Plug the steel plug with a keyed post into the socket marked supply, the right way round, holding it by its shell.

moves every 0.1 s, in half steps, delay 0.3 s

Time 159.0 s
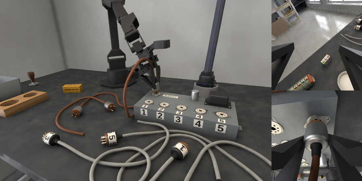C522 R519558389540589478555496584031 L637501291425531442457543579066

R487516511513498520500
hold
hold
R487514509
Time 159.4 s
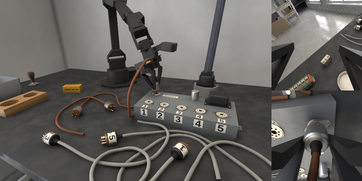C522 R519559389527595485554497584031 L637501291425531442457543579066

R487514509507498506500
hold
hold
R489514509505500504490
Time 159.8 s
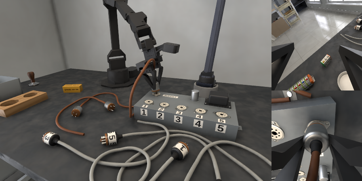C522 R519559389524596487554498584031 L637501291425531442457543579066

R491512510
R494510507
R498506506505502504500
R499504504505508504500
R499504502507516506500
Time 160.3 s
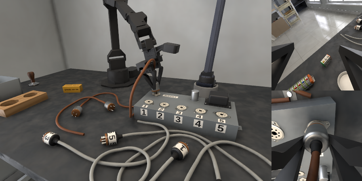C522 R519559389524596487554498584030 L637501291425531442457543579066

R499504502510530509500
R499504502511544512500
R500504500515560515500
R498504499516574517500
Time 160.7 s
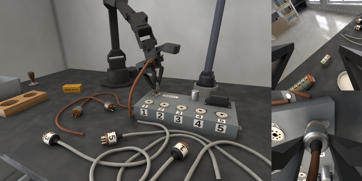C522 R519559389522597488559497580030 L637501291425531442457543579066

R498504499515584519500
R498504499515588521500
R498504501512590518500
R496504501507590512500
